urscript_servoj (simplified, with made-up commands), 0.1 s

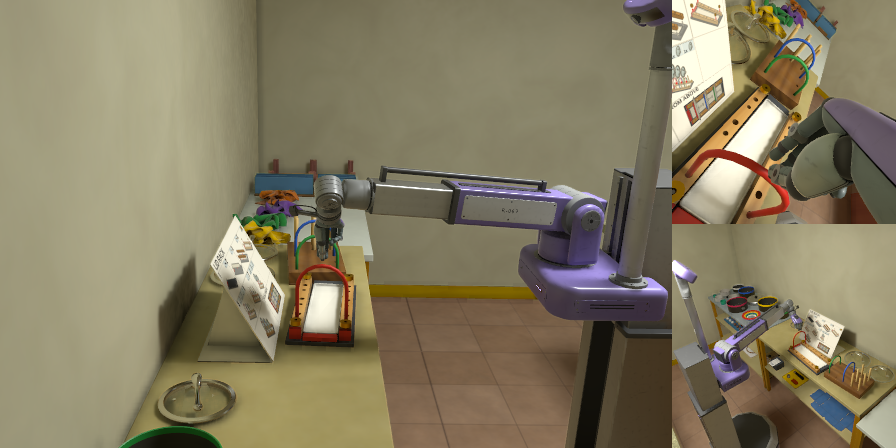R joints -11 96 181 -37 -102 95, 708 11 1079, -1 -1 -100, -2 -100 1, 0, tips 15 43 123, 24 59 122, 6 52 124, -9 31 79, -18 32 70. Torso joints 707. Base. Camera 713 1623 1659, -2 -96 -29, -100 2 2
servoj([-0.1874, 1.6802, 0.181, -0.6520, -1.7863, 1.6667])
rq_move(255)
set_thumb([0.015, 0.043, 0.123])
set_index([0.024, 0.059, 0.122])
set_middle([0.006, 0.052, 0.124])
set_ring([-0.009, 0.031, 0.079])
set_little([-0.018, 0.032, 0.070])
set_torso([0.707])
set_base([0.000, 0.000, 0.0000])

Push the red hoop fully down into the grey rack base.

servoj([-0.1875, 1.6592, 0.179, -0.6493, -1.7695, 1.6797])
set_thumb([0.016, 0.056, 0.117])
set_index([0.023, 0.057, 0.122])
set_middle([0.005, 0.045, 0.120])
set_ring([-0.008, 0.030, 0.075])
set_little([-0.017, 0.032, 0.068])
